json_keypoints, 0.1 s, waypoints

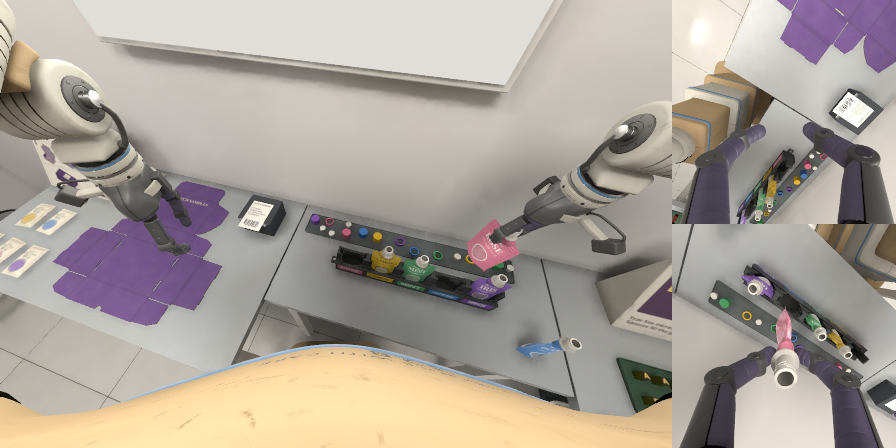R 320 -335 311, 13 2 -99, -28 96 -2, 15, tips 0 -15 146, 0 17 146. L 308 277 340, 0 0 -100, 95 32 0, 40, tips 0 29 146, 0 -28 146. Base. Head 0 55. Camera 88 -1 685, 57 0 -82, 0 -100 0
{"right": {"points": [304.3, -338.0, 430.1, 324.7, -352.3, 311.4, 314.8, -318.5, 310.8], "thumb": [0.0, -15.2, 146.0], "index": [0.0, 16.6, 146.4]}, "left": {"points": [307.2, 276.8, 460.1, 335.8, 286.1, 340.2, 279.3, 267.1, 340.1], "thumb": [0.0, 28.6, 145.5], "index": [0.0, -27.6, 146.3]}, "base": [0.0, 0.0, 0.000], "head": [0.001, 0.959]}

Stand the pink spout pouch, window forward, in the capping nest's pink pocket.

{"right": {"points": [317.5, -257.3, 432.9, 339.6, -255.9, 314.5, 328.7, -238.4, 314.5], "thumb": [0.0, -10.1, 144.3], "index": [0.0, 9.4, 143.4]}, "left": {"points": [307.0, 277.0, 459.9, 335.7, 286.1, 339.9, 278.8, 267.0, 339.9], "thumb": [0.0, 29.5, 145.5], "index": [0.0, -28.1, 146.3]}, "base": [0.0, 0.1, 0.000], "head": [0.013, 0.956]}
